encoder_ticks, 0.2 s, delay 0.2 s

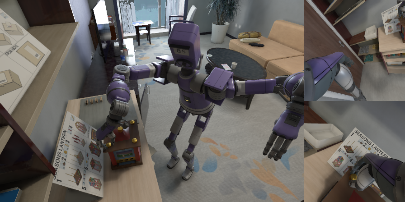R joints 131 20 -101 75 70 -81 82, 649 -89 209, -4 2 -100, 90 -44 -5, 17, tips 16 30 124, 24 61 125, 6 63 125, -10 41 60. L joints 93 121 -38 106 115 -79 -4, 300 500 368, 0 0 -100, -100 0 0, 96, tips 15 12 123, 21 -106 124, 4 -106 125, -13 -107 122. Torso joints 424. Base. Camera 860 422 893, -57 -53 -63, -66 75 -4
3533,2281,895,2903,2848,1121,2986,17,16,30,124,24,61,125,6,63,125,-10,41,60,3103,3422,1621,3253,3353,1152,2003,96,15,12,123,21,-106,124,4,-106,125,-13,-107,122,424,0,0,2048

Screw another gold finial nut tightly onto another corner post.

3511,2147,900,2705,2867,923,3249,2,17,55,115,21,50,120,5,50,119,-10,42,56,3104,3424,1620,3255,3354,1153,2004,96,15,12,123,21,-106,124,4,-106,125,-13,-107,122,425,0,0,2048
